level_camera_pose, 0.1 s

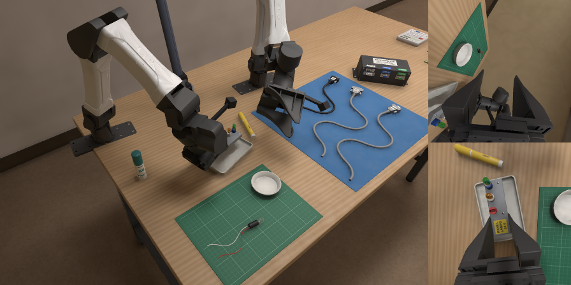R 17 616 614, 34 88 34, 75 -4 -66, 33. L 199 527 587, -24 22 -95, 14 -96 -25, 62. Camera 673, 0 70 71, 100 1 0
R504654404534588534575496434033 L550632397476522405514404475062

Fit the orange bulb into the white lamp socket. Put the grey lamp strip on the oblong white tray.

R505656404534588533576495435023 L554631397484524404520406473062
